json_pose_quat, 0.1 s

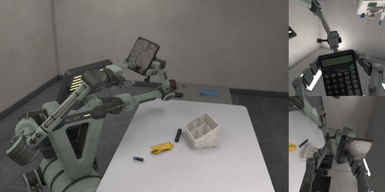R 379 149 419, -35 93 -13, 17 20 96, 69. L 369 169 441, 50 -85 17, 85 44 -28, 103. Camera 1389 -509 789, -76 54 -36, 57 82 2
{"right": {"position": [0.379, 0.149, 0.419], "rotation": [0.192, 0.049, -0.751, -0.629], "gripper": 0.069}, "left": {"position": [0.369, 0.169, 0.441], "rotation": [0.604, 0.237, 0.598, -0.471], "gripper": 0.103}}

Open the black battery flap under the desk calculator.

{"right": {"position": [0.383, 0.139, 0.413], "rotation": [0.192, 0.053, -0.758, -0.622], "gripper": 0.066}, "left": {"position": [0.368, 0.179, 0.452], "rotation": [0.615, 0.227, 0.587, -0.475], "gripper": 0.094}}
